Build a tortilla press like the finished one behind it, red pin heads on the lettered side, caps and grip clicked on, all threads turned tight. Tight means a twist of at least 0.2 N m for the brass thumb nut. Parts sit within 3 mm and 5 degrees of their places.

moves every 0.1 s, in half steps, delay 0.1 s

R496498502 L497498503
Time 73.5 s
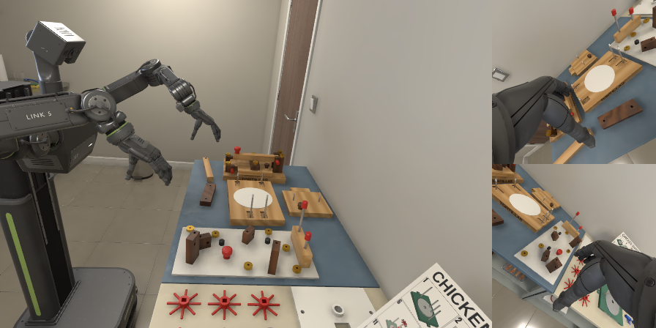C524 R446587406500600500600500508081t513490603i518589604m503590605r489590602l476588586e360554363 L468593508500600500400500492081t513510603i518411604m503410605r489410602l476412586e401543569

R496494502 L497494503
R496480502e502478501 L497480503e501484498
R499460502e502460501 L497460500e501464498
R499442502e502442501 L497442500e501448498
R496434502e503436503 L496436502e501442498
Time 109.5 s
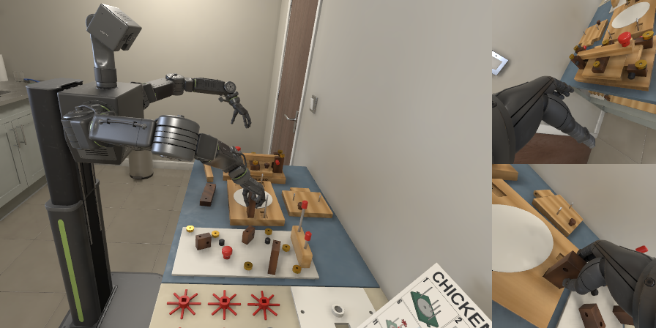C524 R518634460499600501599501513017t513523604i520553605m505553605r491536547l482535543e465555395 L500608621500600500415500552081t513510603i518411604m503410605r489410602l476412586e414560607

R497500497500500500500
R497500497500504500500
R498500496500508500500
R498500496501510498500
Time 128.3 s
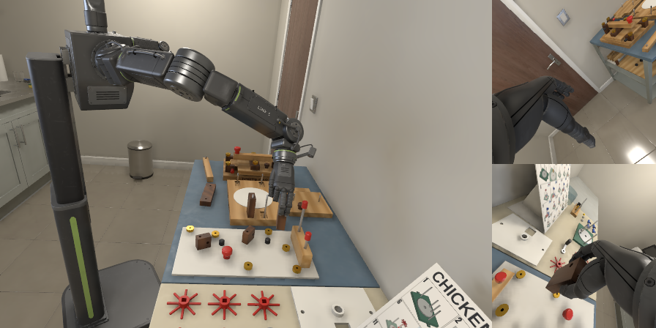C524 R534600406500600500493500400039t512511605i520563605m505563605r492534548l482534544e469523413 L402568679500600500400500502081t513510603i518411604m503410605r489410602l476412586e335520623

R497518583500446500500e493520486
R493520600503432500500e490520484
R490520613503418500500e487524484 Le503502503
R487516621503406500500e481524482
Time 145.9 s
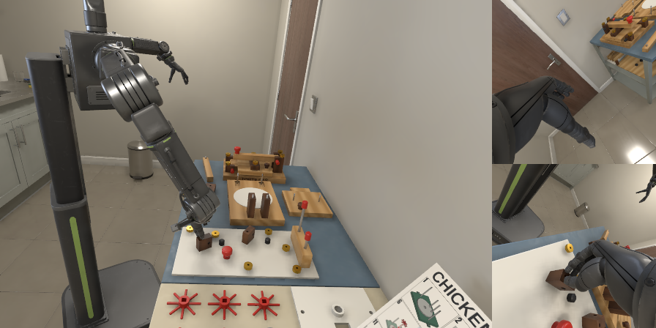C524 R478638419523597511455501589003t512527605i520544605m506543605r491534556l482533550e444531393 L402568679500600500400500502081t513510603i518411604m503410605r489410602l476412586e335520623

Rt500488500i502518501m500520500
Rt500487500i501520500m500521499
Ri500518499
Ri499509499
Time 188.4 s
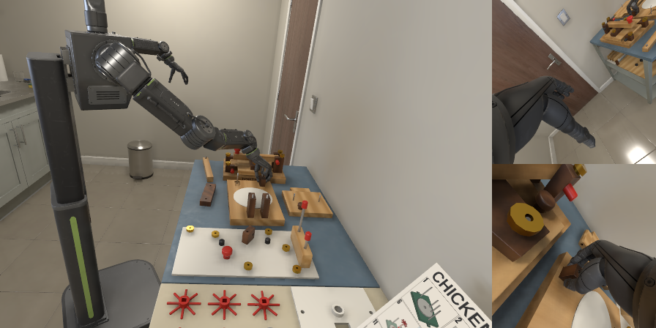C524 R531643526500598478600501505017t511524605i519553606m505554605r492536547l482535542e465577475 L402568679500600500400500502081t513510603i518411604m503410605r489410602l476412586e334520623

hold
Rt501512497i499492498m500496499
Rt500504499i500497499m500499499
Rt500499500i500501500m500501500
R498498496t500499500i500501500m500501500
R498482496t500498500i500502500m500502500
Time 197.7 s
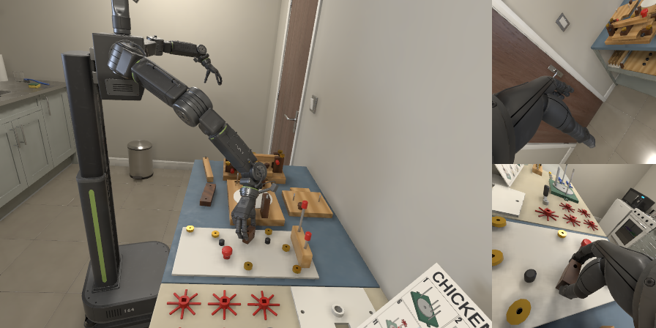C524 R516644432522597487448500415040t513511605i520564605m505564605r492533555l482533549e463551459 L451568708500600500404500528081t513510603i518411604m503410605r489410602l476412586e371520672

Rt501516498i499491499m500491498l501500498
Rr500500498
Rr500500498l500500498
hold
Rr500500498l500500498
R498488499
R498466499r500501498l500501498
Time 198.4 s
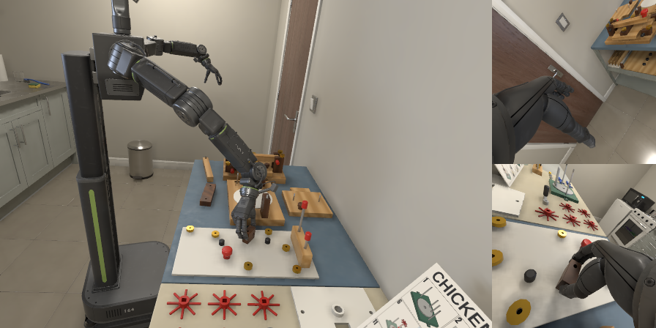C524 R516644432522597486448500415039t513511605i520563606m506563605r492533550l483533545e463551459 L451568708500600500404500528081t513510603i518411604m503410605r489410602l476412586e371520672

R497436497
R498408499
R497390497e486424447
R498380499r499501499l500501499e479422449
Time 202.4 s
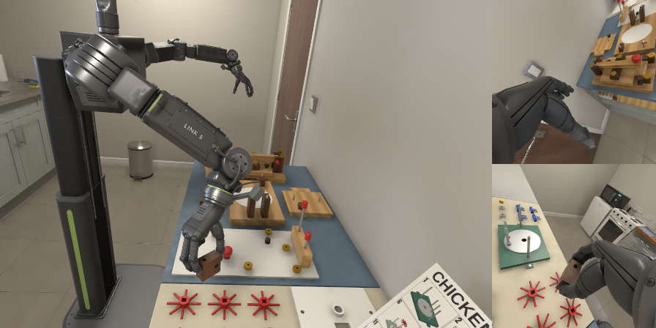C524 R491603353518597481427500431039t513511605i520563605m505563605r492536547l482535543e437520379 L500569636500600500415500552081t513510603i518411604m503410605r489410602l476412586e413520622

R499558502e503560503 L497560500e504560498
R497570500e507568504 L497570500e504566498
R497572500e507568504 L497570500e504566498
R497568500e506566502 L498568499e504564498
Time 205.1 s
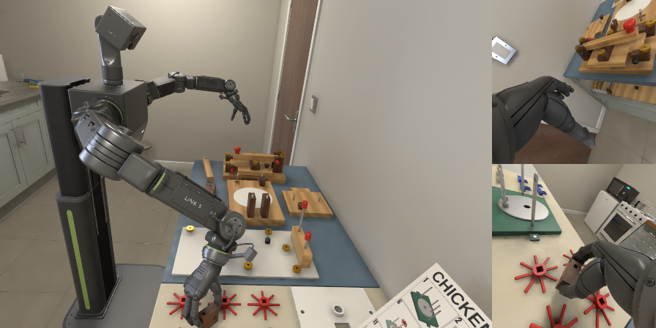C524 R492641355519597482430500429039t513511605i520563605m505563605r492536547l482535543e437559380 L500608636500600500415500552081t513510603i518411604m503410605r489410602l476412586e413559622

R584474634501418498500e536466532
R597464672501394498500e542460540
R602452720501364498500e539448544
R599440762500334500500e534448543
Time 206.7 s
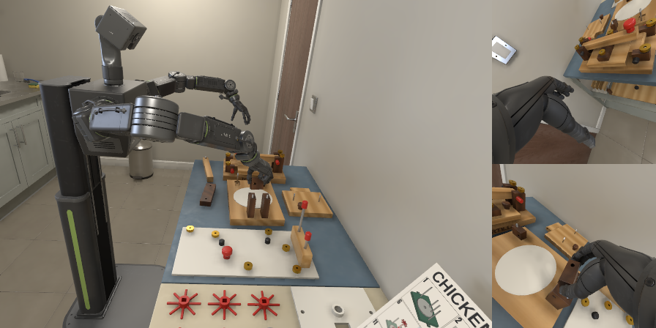C524 R521613468491597523594501533039t513511605i520563605m505563605r492536547l482535543e454546398 L500608637500600500415500552081t513510603i518411604m503410605r489410602l476412586e413559622

R475462606503420500500e544530557
R470460612503414500500e549526573
R464456620503410500500t500516497i499491499m501493498e554518596
R456454627502406501500e553516613
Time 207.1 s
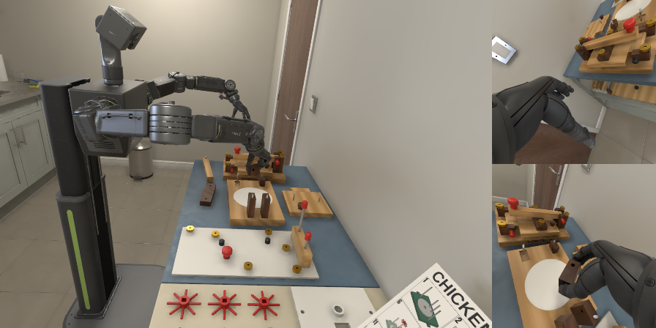C524 R517607486482597517571501571039t514511604i519563605m505563605r492536547l482535543e461550406 L500608636500600500415500552081t513510603i518411604m503410605r489410602l476412586e413559622

R453452627503406500500e548510627
R452454619503414500500e539506630
R455458603503426500500e526500622
R459466585503440500500e517498609
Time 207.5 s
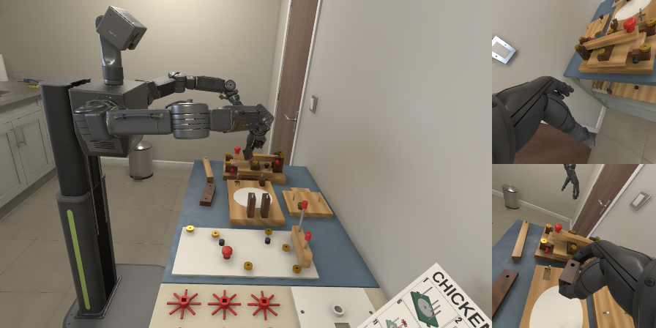C524 R511600506475597506525501597039t514511604i519563605m506563605r492536547l482535543e469552425 L500608637500600500415500552081t513510603i518411604m503410605r489410602l476412586e413559622

R464472566501452498500e509496593
R472478550501464498500e505498576
R481484533500476500500t499517498i500492499e500496557
R486488520502486501500e501502537
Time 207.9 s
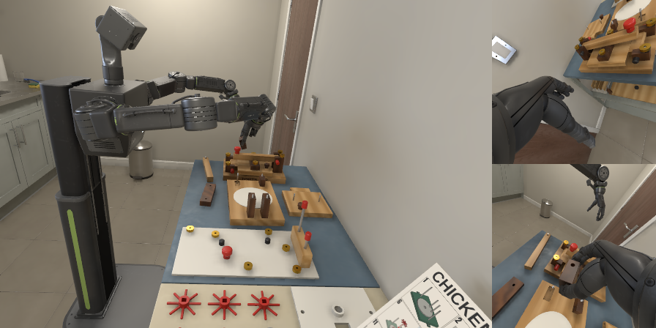C524 R505595519475597498495500600039t514511604i519563605m506563605r492536547l482535543e471551440 L500608637500600500415500552081t513510603i518411604m503410605r489410602l476412586e413559622

hold
hold
hold
Rt502517497
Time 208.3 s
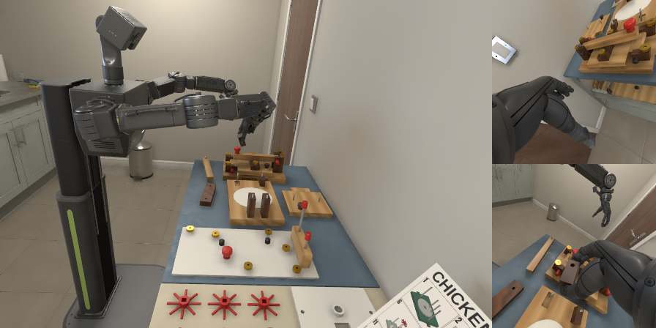C524 R504594522474597497488500599039t512511604i520563605m506563605r492536547l482535543e471551444 L500608637500600500415500552081t513510603i518411604m503410605r489410602l476412586e413559622

hold
R498500496
R497500495
Rt503516497m499492498
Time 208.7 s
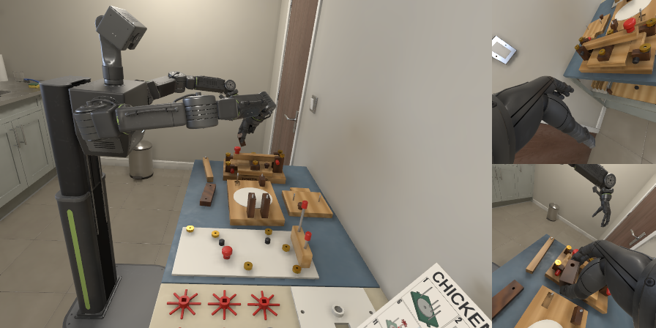C524 R504594522474597497489500599039t512511604i520563605m506563605r492536547l482535543e471551444 L500608637500600500415500552081t513510603i518411604m503410605r489410602l476412586e413559622

hold
hold
R497516497
R497540497
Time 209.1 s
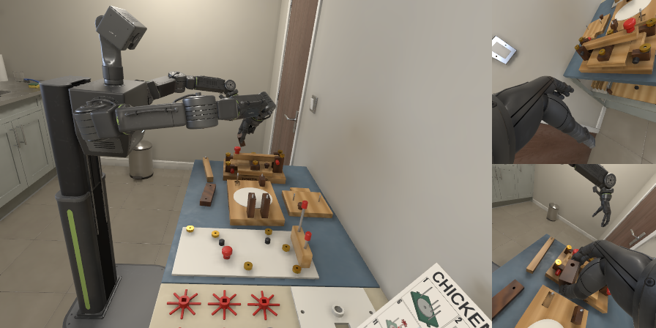C524 R503594522474597497489500599039t514511604i520563605m505563605r492536547l482535543e471551444 L500608637500600500415500552081t513510603i518411604m503410605r489410602l476412586e413559622

R498572496498500499500
R498598496e506548505
R497612497t500516498i499491498e506564505
R495614496e506570508
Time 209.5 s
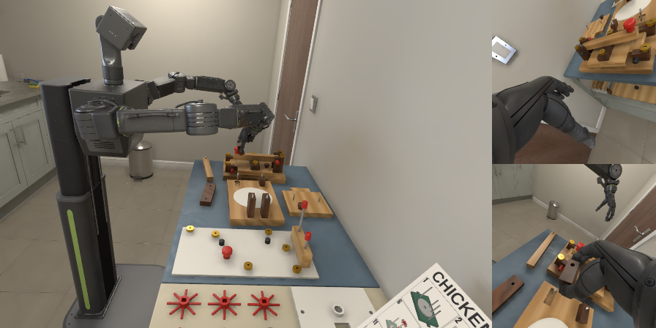C524 R504606521474597497489500599039t514511604i520563605m505563605r492536547l482535543e472556444 L500608637500600500415500552081t513510603i518411604m503410605r489410602l476412586e413559622

R495600496e504568508 Le507498498
R497582497
R497558497
R497538497
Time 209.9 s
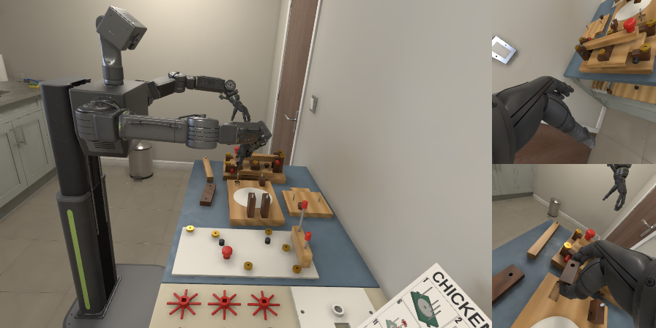C524 R503622521474597497488501599039t513511604i520562605m505562605r492536547l482535543e472566444 L500608637500600500415500552081t513510603i518411604m503410605r489410602l476412586e413559622

R497520497
hold
hold
hold
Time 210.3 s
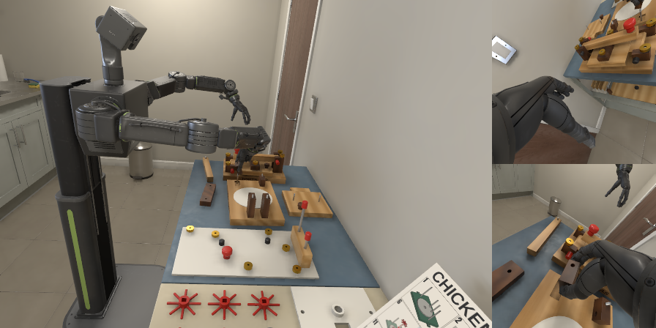C524 R503626521475597497489500599039t513510604i520562605m505562605r492536547l482535543e472569445 L500608637500600500415500552081t513510603i518411604m503410605r489410602l476412586e413559622

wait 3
R498498496500500503500
R500498497499500507500
R500498497498500512500
R501498498499500514500
R500500497499500514500
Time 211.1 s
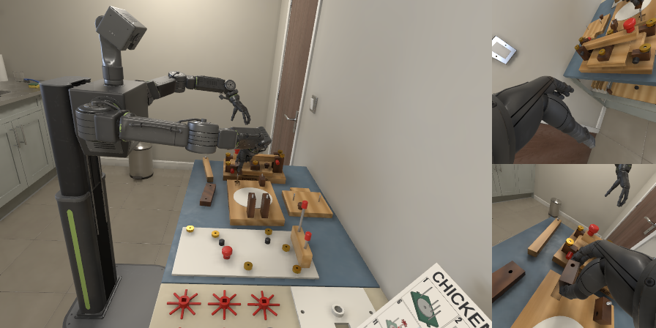C524 R504626521471596496489501599039t513510604i520562605m505562605r492536547l482535543e472570446 L500608637500600500415500552081t513510603i518411604m503410605r489410602l476412586e413559622

R500500497497500516500
R501500496497500516500
R500500497497500516500
R500500497497500516500
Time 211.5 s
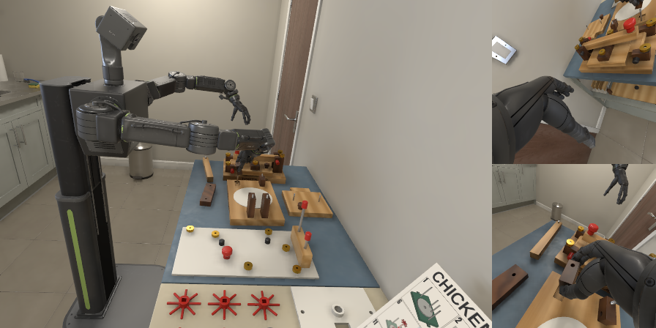C524 R504626521463593495489501599039t513511604i520562605m505562605r492536547l482535543e472573450 L500608637500600500415500552081t513510603i518411604m503410605r489410602l476412586e413559622

R500498497497500516500
R494502498497500516500e490502546
R493502496497500516500e488484552
R495498496498502512500e490474546
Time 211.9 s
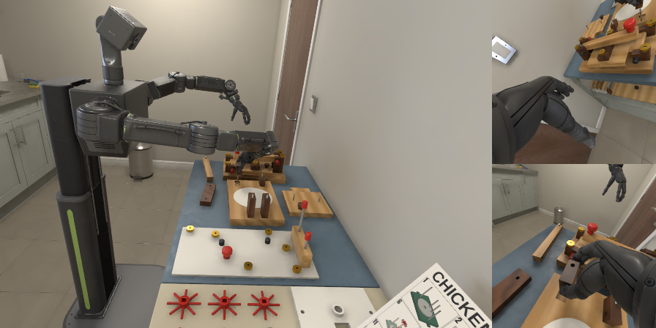C524 R504626521454589494489501599039t513511604i520562605m505562605r492536547l482535543e471575457 L500608637500600500415500552081t513510603i518411604m503410605r489410602l476412586e413559622

R501494496
hold
hold
hold
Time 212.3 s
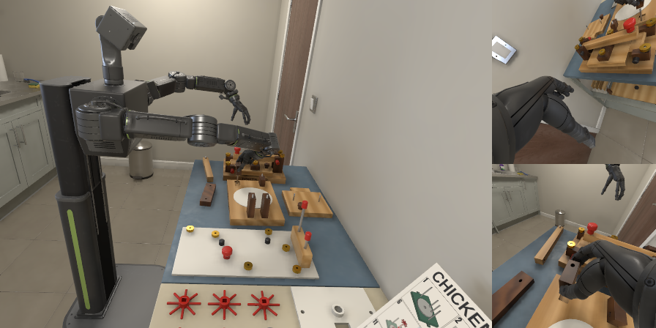C524 R504626521450586494489501599039t513511604i520562605m505562605r492536547l482535543e470571462 L500608637500600500415500552081t513510603i518411604m503410605r489410602l476412586e413559622

hold
hold
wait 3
R493498496
hold
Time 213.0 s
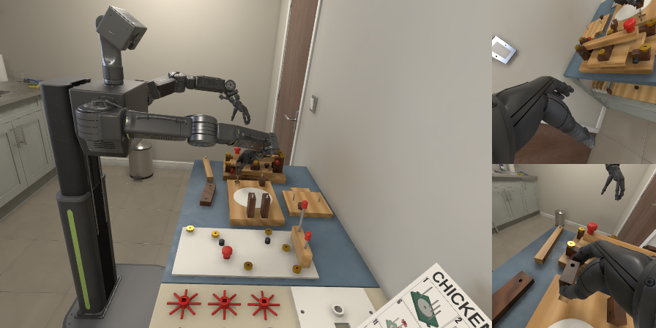C524 R504626521450586494489501599039t513510604i520562605m505562605r492536547l482535543e470571462 L500608637500600500415500552081t513510603i518411604m503410605r489410602l476412586e413559622

hold
R495496496
hold
hold
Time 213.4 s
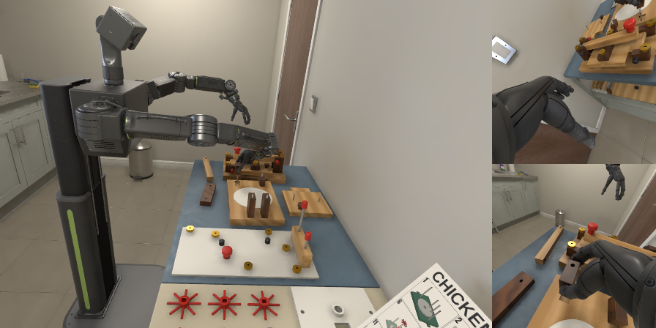C524 R504626521450586494489501599039t513511604i520562605m505562605r492536547l482535543e470571461 L500608637500600500415500552081t513510603i518411604m503410605r489410602l476412586e413559622

R495510496
R495520496502502501500
R495520496
hold
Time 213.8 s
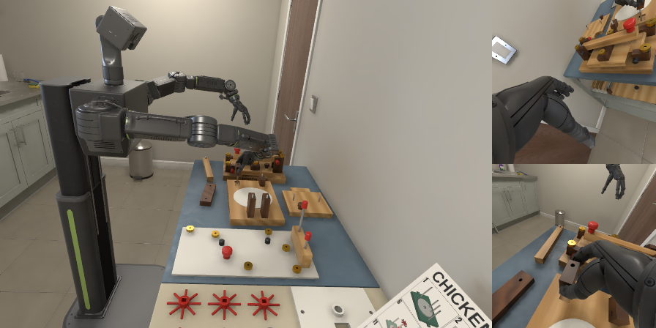C524 R504628521449586494490501599039t513510604i520562605m505562605r492536547l482535543e470572461 L500608637500600500415500552081t513510603i518411604m503410605r489410602l476412586e413559622

hold
hold
hold
R497498497
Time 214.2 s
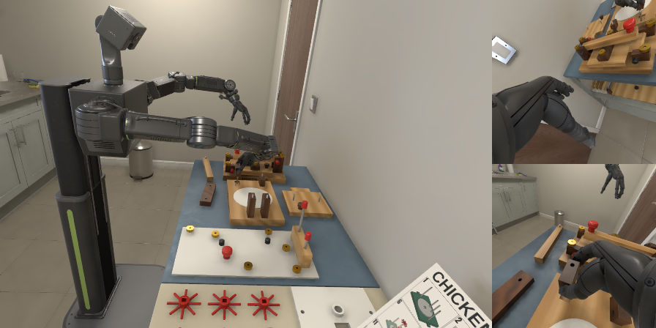C524 R504628521449586495490500600039t513510604i520562605m505562605r492536547l482535543e470573462 L499608637500600500415500552081t513510603i518411604m503410605r489410602l476412586e413559622

hold
hold
hold
hold
hold
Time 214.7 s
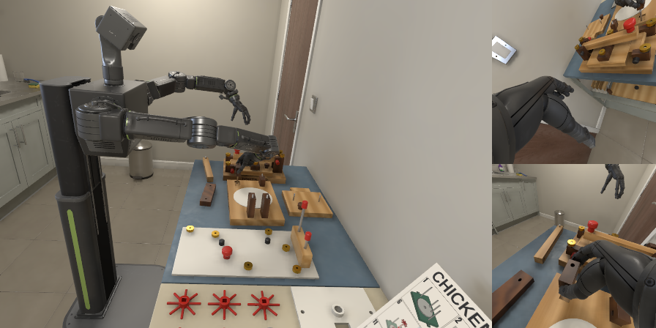C524 R504628521449586495490500600039t513510604i520562605m505562605r492536547l482535543e470573462 L500608637500600500415500552081t513510603i518411604m503410605r489410602l476412586e413559622

hold
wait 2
R495500496t500509499i500496499m500497499
R494504498t499500500i500499500m500499500
Rt500499500i500501500m500501500
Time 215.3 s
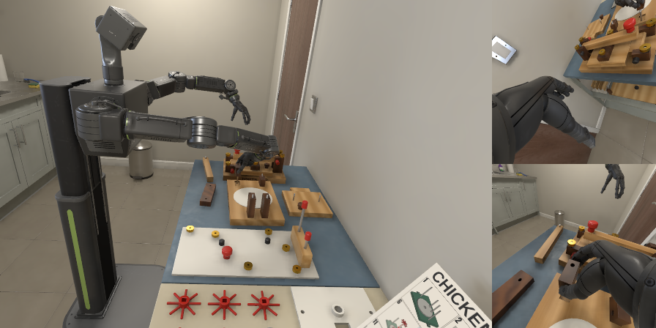C524 R504628521449586495490500600040t513510604i520562605m505562605r492536547l482535543e470573462 L500608637500600500415500552081t513510603i518411604m503410605r489410602l476412586e413559622

Rt500499500i500502500m500502500
R495500496t500499500i500503500m500503500
Rt500498500i500503500m500503500
Rt500493500i500510500m500510500r500500502l500500502
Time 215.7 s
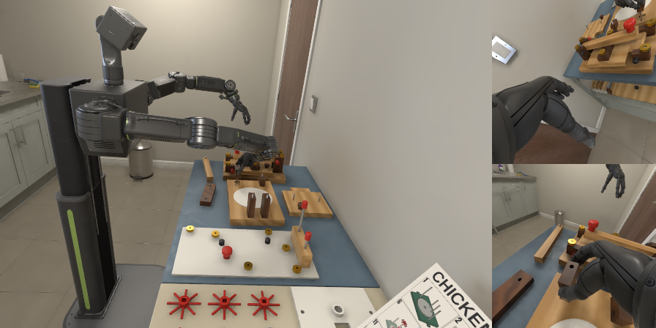C524 R503629521449586495490500600045t513507604i520565605m505565605r492536547l482535543e470573462 L500608637500600500415500552081t513510603i518411604m503410605r489410602l476412586e413559622

Rt500492500i500512500m500512500r500499503l500499503
Rt500495500r500498506l500498505
Rt500499500r500499503l500499503
Rl500500503
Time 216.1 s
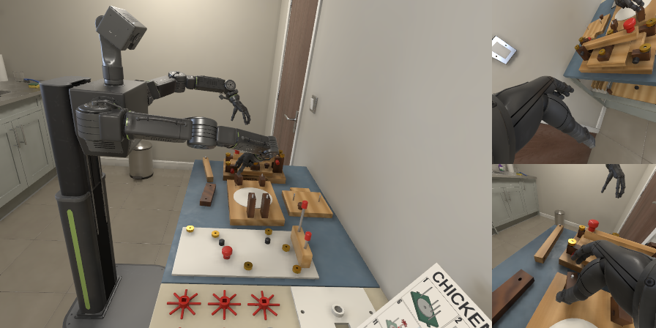C524 R503629521449586495490500600064t513500604i520576605m506577605r492534551l482533547e470573461 L500608637500600500415500552081t513510603i518411604m503410605r489410602l476412586e413559622

Rr500500502
hold
Rl501500501
Rr500500502
hold
R495490496l500500501
R495476496
